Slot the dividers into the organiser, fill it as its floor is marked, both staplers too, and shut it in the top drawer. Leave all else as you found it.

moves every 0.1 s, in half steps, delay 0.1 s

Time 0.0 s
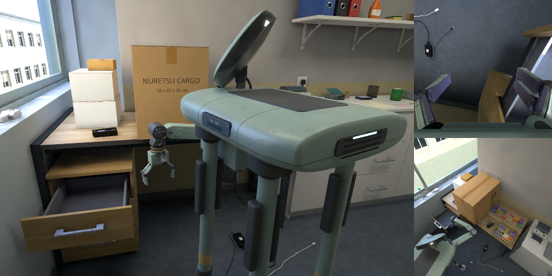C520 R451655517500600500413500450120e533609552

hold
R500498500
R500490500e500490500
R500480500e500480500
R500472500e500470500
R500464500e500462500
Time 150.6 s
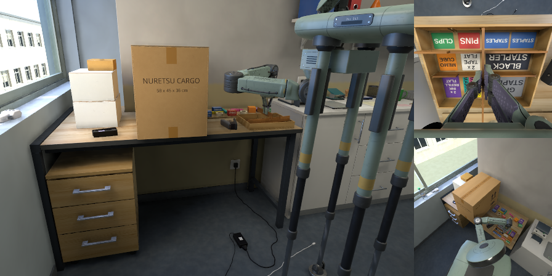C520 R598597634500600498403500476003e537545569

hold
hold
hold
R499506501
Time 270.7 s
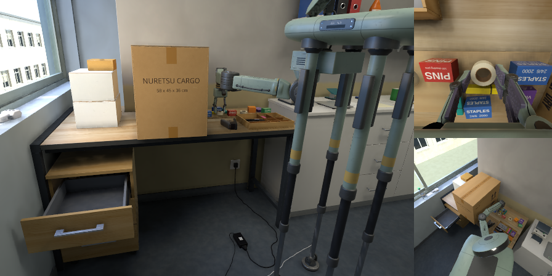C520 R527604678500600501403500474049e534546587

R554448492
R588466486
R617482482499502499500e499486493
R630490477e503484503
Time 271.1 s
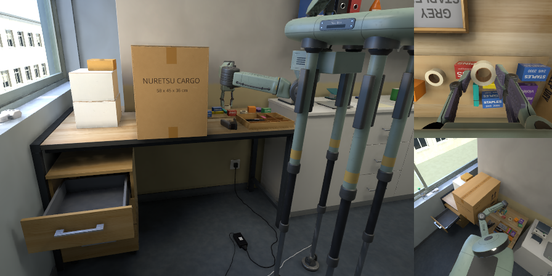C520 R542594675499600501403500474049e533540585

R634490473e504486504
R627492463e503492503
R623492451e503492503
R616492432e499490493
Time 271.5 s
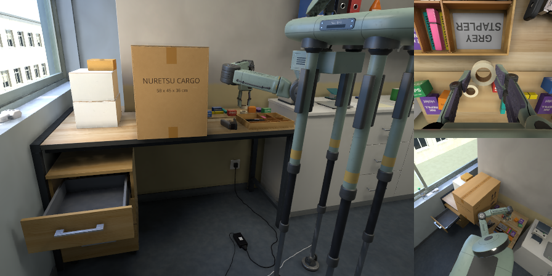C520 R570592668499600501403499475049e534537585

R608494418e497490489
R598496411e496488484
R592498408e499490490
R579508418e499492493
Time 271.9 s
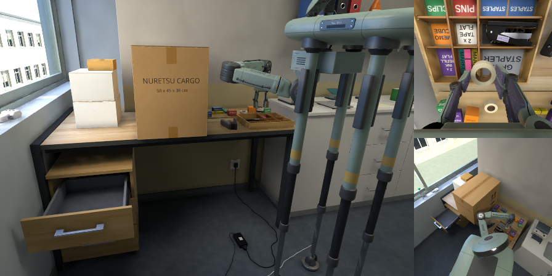C520 R593591650499600501403500475049e533534583

R561518436
R544526453
R531528469
R517520486
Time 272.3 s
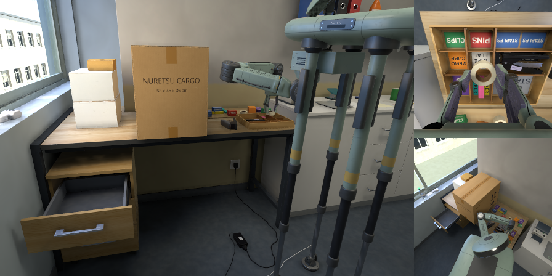C520 R605595637500600501403500475049e533534582

R507508496
hold
hold
R499514501
R499530501
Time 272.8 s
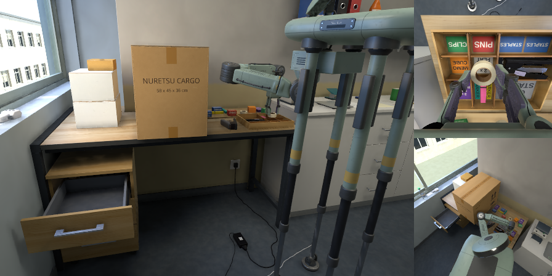C520 R607597636500600500403500475049e533535583

R500536500
R499532499499502501514
R499518499
hold
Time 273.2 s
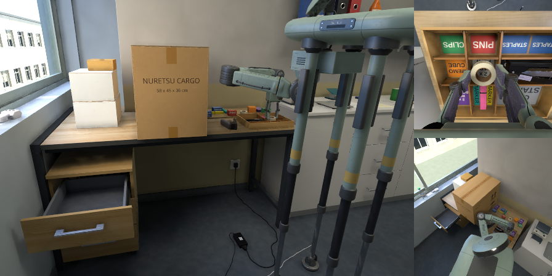C520 R606604636500600500403500475050e533539584

hold
hold
hold
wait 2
R501474501e500482497
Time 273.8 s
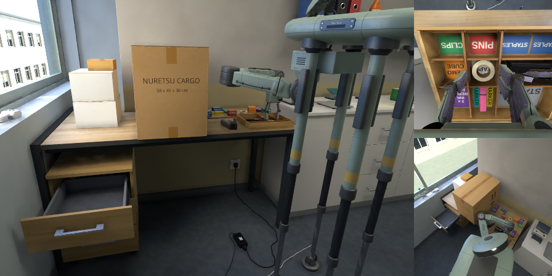C520 R606605636500600500403500476063e533539584

R497448506500500500511e501472496
R483442517e501474493
R467450535e501478493
R452468557e501490499
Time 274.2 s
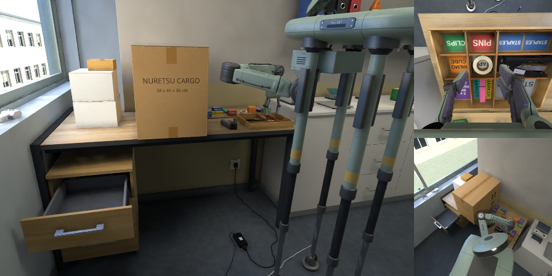C520 R605596638500600500403500476067e533535583

R439484572e500500503
R433492578
R429492576
R426492571
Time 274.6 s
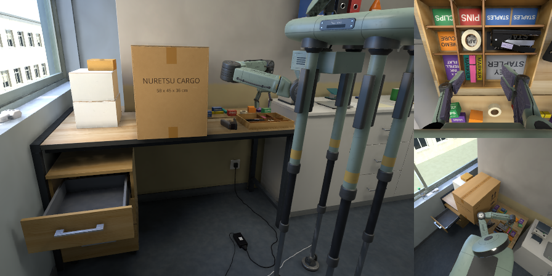C520 R592591652500600499403500476074e534534584

R421494568e504502510
R418496562501502501500e506500511
R415496556e504504510
R411498549e504502510
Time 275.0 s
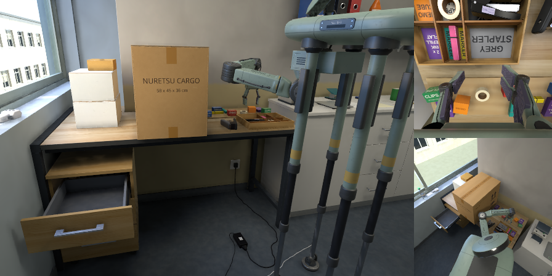C520 R575589667500600499403500476074e535535587

R411502547e504506510
R417510541e506510514
R434518532e506512514
R449524525e504514513
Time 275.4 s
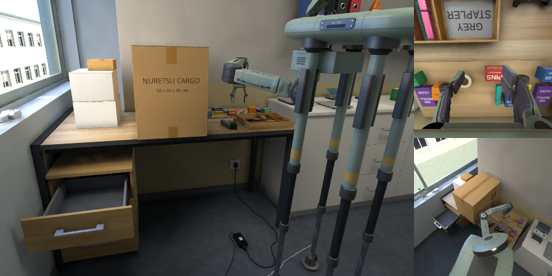C520 R555590678500600499403500476074e537537591

R463526520e503514508
R479520510e500508500
hold
hold
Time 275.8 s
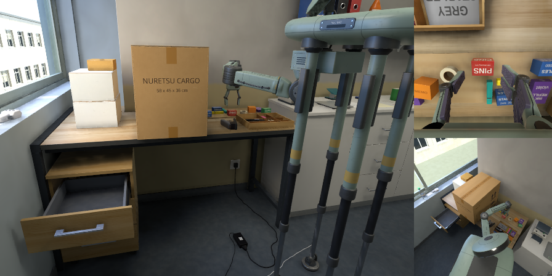C520 R548594681500600499403500476074e537539592

hold
R501520501
R503542500501500499500
R503546500
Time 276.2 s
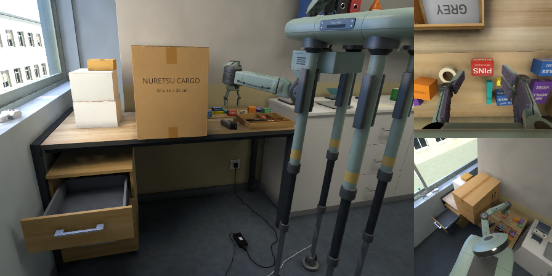C520 R548596681500600500403500476074e537540592

R500536500500500500477
R501520499
hold
R500500500
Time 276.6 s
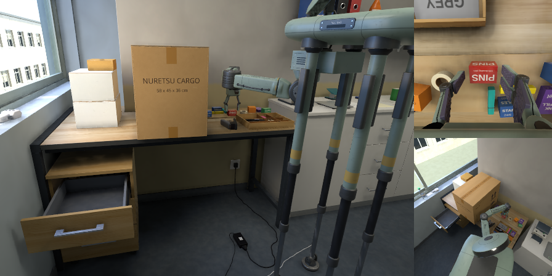C520 R549604681500600500403500477071e536545592

hold
hold
hold
R500500500500500500494
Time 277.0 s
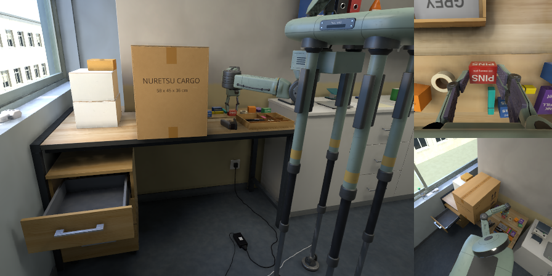C520 R549604681500600500403500477055e536545592

R500496500
R500472500
R504446499e503468497
R521440487e500462492
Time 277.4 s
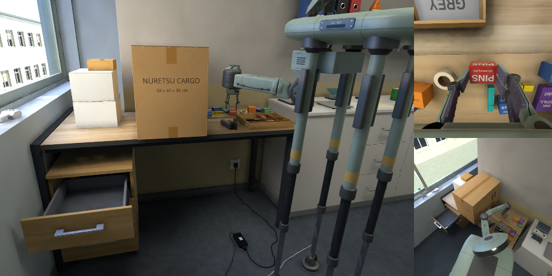C520 R549600681500600500403500477055e536544592

R544448473e496468484
R575466456e492476477
R599484444
R609492436
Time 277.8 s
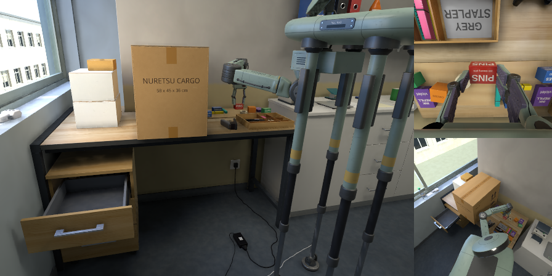C520 R561590674499600501403500476055e535537588

R612494434e496490487
R613494432499498499500e500486494
R615494431e503484500
R610494427e506486506
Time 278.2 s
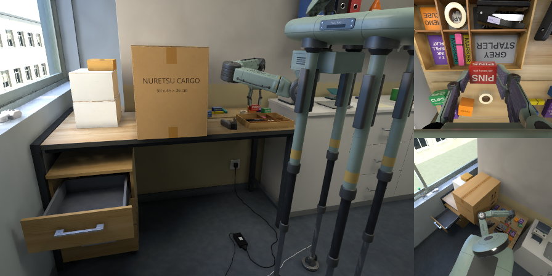C520 R585589659499600501403499476055e534534585

R605492418e506486506
R582492407e499486490
R561496394e492488475
R535504405499498499500e484498467
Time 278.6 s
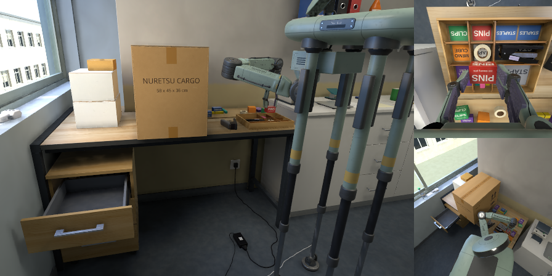C520 R605587640499600501403499476055e535530585

R521514417e484504467
R514526438e487510476
R510528459e490510484
R504518479499500499500
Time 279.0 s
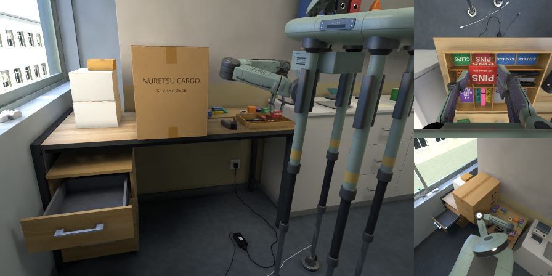C520 R610592623500600501403500475055e532531578

hold
hold
hold
R500516500
R500532500
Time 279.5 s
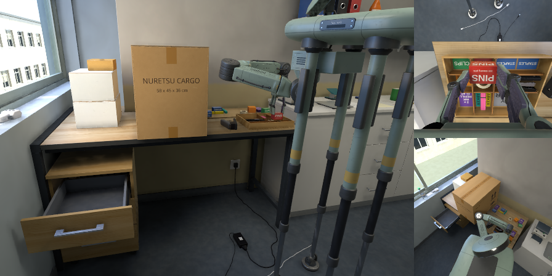C520 R610593622500600500403500475055e532531577

R500540500
R500538500
R500536500
R500532500500500500514
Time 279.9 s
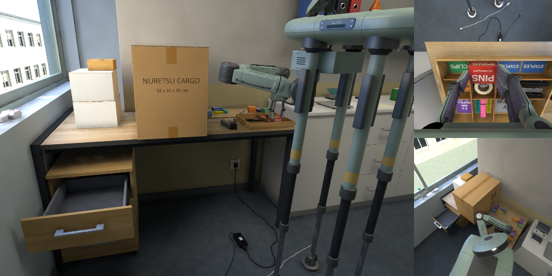C520 R610600622500600500403500475055e531535578

R500520500
hold
hold
hold
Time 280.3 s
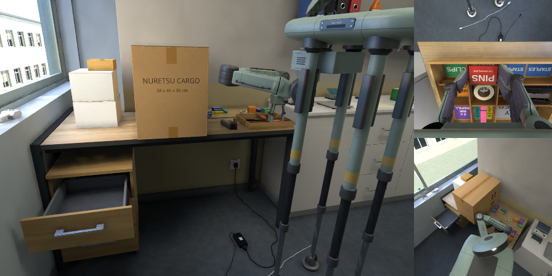C520 R610605622500600500403500475067e531538579

hold
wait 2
R500474500
R500448506500500500515e504468496
R496442524
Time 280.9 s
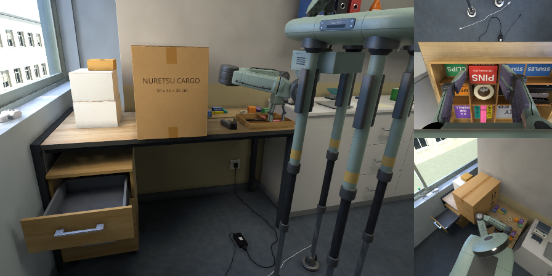C520 R610603622500600500403500475069e531537579

R491450551500498500500
R486468582501498501500
R480482607503498500500
R470488617504498501500e521498544
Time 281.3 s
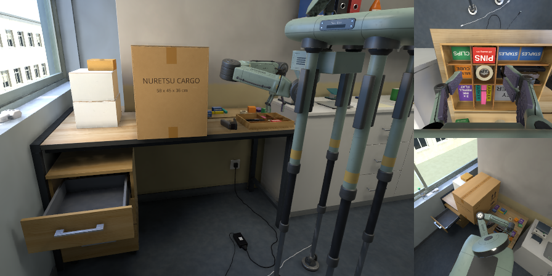C520 R608592633500600501403500474084e533532582

R459490615504498501500e518496535
R441492607506496503500e511504525
R421494596e503508511
R405498581506498500500e497508497
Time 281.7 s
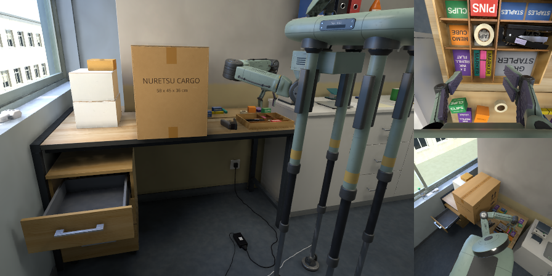C520 R599590657499600503404500472084e537532590

R397498566507498501500e493510490
R388498561506496503500e493508490
R388500558506496503500e496508496
R391500558506498503500e500508503
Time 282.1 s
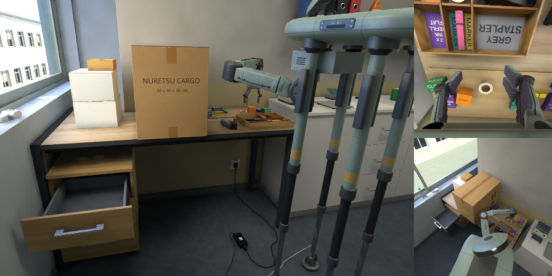C520 R577589673499600505404500470084e537534590

R391498558506498503500e504506510
R390498559e510506518
R387500559506496503500
R391502558
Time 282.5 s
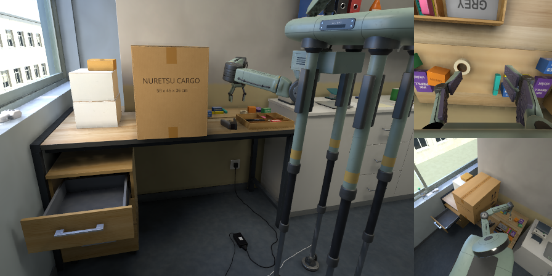C520 R554588686498600508405501469084e538536593

R394504555504498504500
R412512548504498504500
R432520537
R450528527
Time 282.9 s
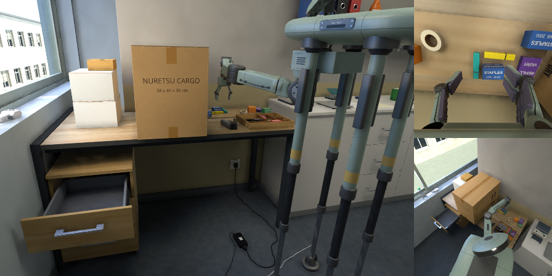C520 R532589698497599510406501467084e544539602

R463530520
R479520510
hold
hold
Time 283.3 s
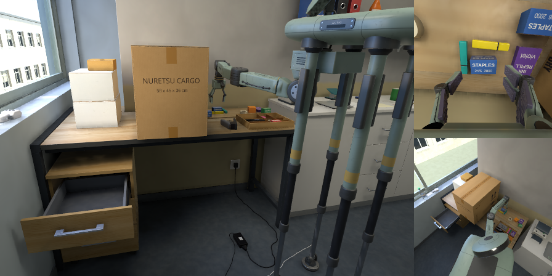C520 R524595702497599511406500467084e548542608

hold
R500522500503500500500e492502494
R500542500
R500548500
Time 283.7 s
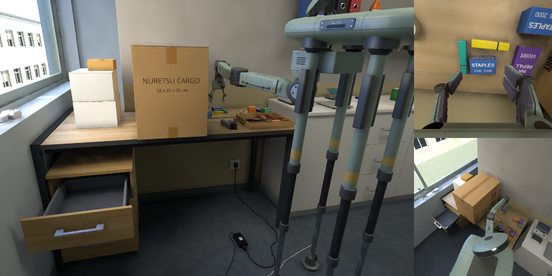C520 R524596702496599512406500467084e547543607

R501538501500500500477
R500520500
R500506500
hold
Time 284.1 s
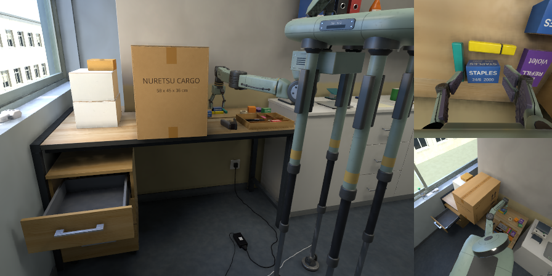C520 R524604702496599512406500467078e546546606

hold
hold
hold
R500500500500500500494
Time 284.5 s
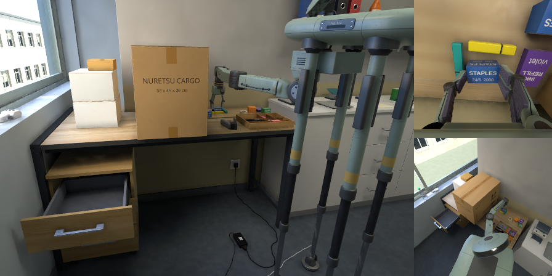C520 R524604702496599512406500467064e546546606

R500496500
R500472500
R504448499500502500500
R514440492500514500500
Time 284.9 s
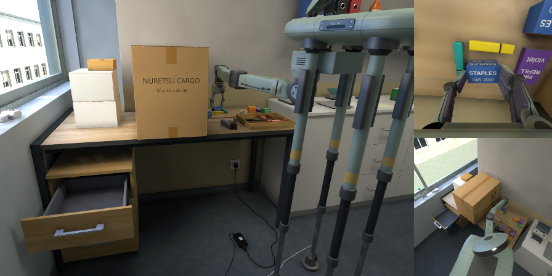C520 R524600702496599512406500467064e547545606

R528448483500530500500
R542470475500548500500e473484465
R554486469500564500500e470492459
R561494465499570499500e475494463
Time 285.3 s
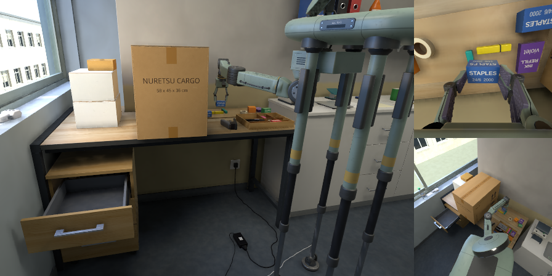C520 R531591698499599513400499494064e543541601

R565496463499572499500
R565496463499572499500
R565496463499572499500
R565496463499572499500e489504480
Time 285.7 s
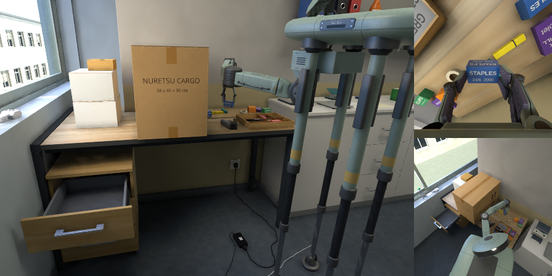C520 R545590690506599512412499547064e538541594

R565496463499572499500e492502486
R564496462499572499500e493504487
R565496463499572499500e496506493
R562496463499572499500e499504499
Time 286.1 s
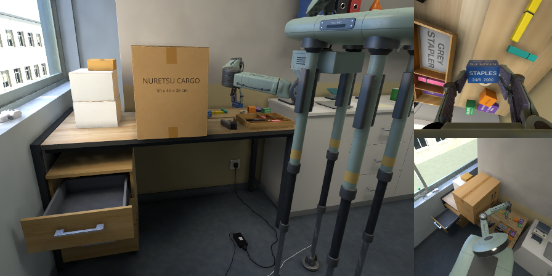C520 R559589681511599507449500586064e535542590

R564496462500574500500e499504499
R561498465500572500500e501504504
R559498466499572499500e504508510
R561496465499570499500e504508510
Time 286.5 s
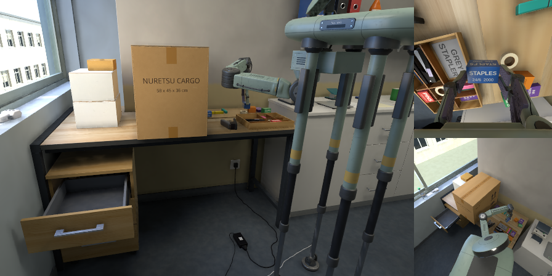C520 R573589673512599500501500600064e535542589

R565496460500572500500e506504511
R568498460500572500500e507502513
R567500459499572499500e510506518
R558498453499572499500e507486510
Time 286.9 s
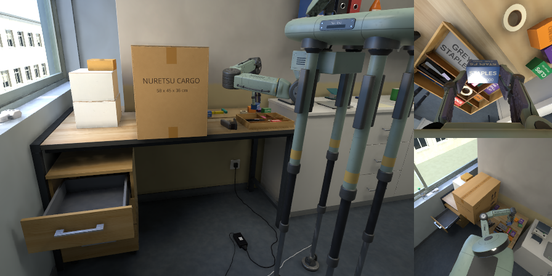C520 R587588665511599494554500584064e536544591

R544498445500568500500e500472494
R531496421500562500500e487482473
R518496397499552499500e476492450
R502496380499542499500e468472419
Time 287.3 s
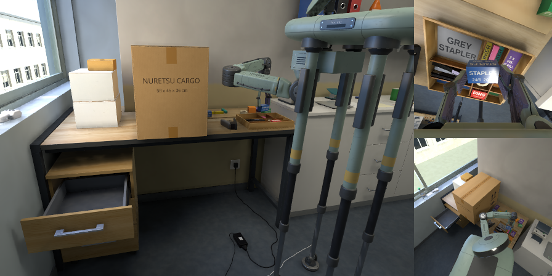C520 R596588647505599489589500545064e534540586

R487498377499532499500e468472405
R485504394497522500500e472496415
R487516417497516500500e479514434
R490526439497510500500
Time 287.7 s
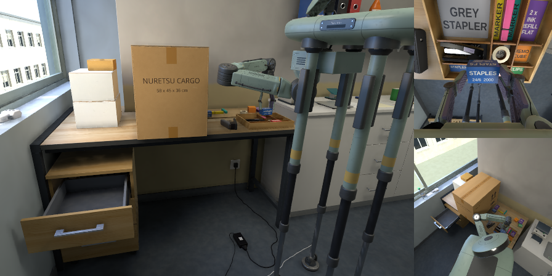C520 R594589624503599488596500527064e528538568

R492528458
R496520476
hold
hold
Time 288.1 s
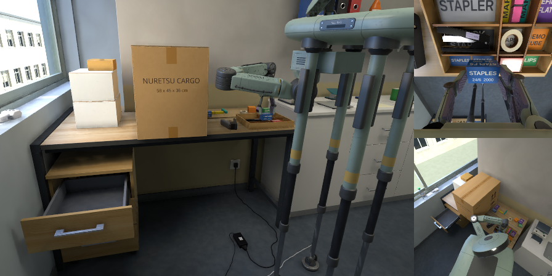C520 R593593618503599487597500525064e526541563

hold
R499518501501498499500
R497538503
R497546503e496518493
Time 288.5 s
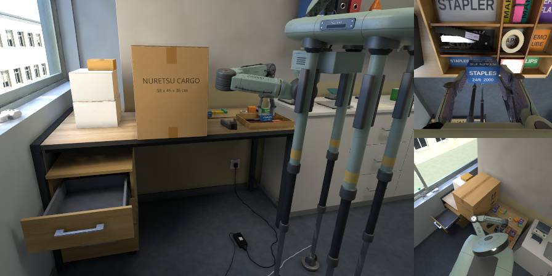C520 R593596618504599488597500526064e526542563

R499540501501500501514e499514499
R500524500
hold
hold
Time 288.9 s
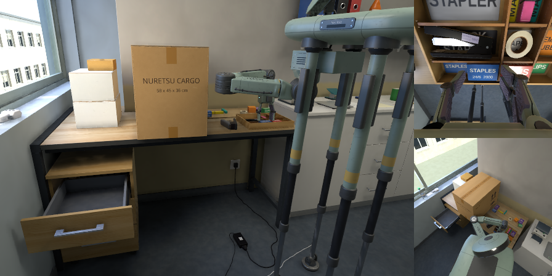C520 R592603619503599488597500526075e526546563

hold
hold
R503476511500500500460
R506454528500500500460
R514460565500500500460
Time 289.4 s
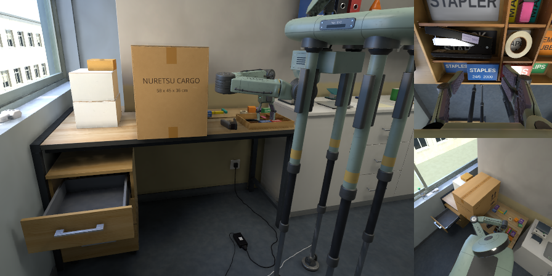C520 R593601619503599488597500526078e526545563

R523474599500500500462e527476592
R527484617e538480606
R524488623500496500500e544490603
R515492626503478500500e545494591
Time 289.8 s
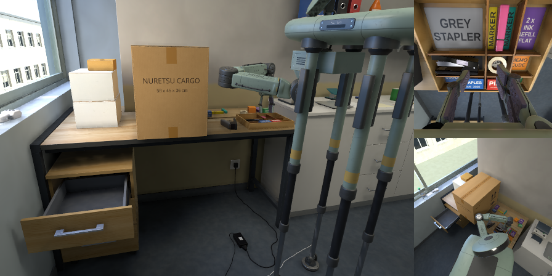C520 R597594638503599488597500526051e532540581

R500496619506460503500e537488562
R463498593506444503500e517490525
R425498566506436506500e499492496
R395498551506432506500e487494479
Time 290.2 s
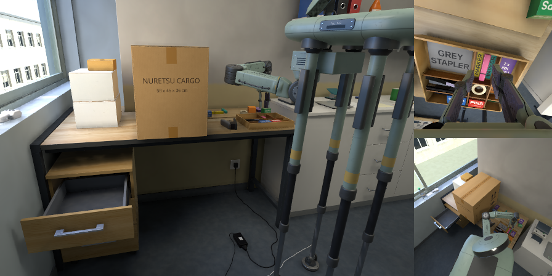C520 R596593663505599490586501550037e539538596

R381500545506434506500e486492475
R373500542503434506500e487496476
R377498541503434506500e494496489
R373498542504434507500e499494496
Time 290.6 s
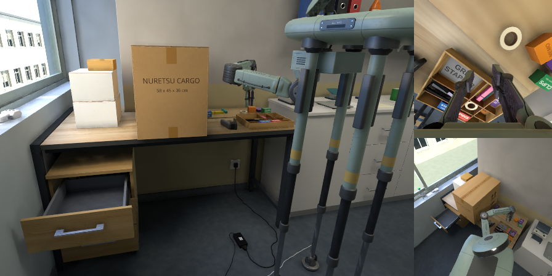C520 R568592674505600495546502589037e537537591

R377498541504436507500e503496503
R376498542504434507500e508500514
R383502541503438506500e516500527
R397510535503450506500
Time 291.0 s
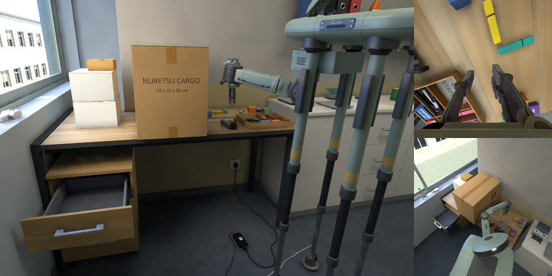C520 R545592682503600499504501600037e538537593

R418520528503464506500
R441530520501480504500
R462532513
R479520507
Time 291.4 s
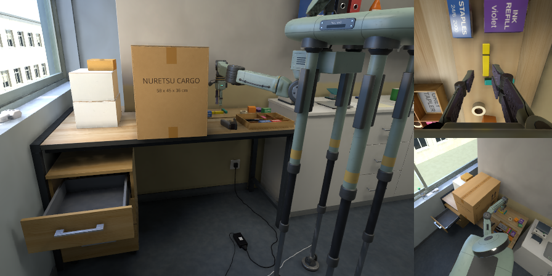C520 R526595688501600500476500597037e542540599

hold
hold
R500500500
R500504500
